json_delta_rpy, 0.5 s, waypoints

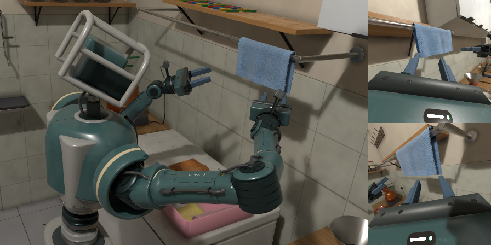R 554 -147 563, 75 64 18, 64 -76 2, 46. L 515 158 554, 67 -63 40, -52 -78 -36, 49. Base. Camera -292 -929 927, 51 77 -39, 85 -53 8

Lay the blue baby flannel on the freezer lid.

{"right": {"position": {"x": 18.5, "y": 12.7, "z": 7.9}, "grip": 0.44}, "left": {"position": {"x": 58.4, "y": -25.9, "z": 5.8}, "rotation": {"roll": -8.8, "pitch": 24.3, "yaw": -5.2}}, "base": {"forward": 0.0, "left": 0.1, "turn_left": 0.0}}
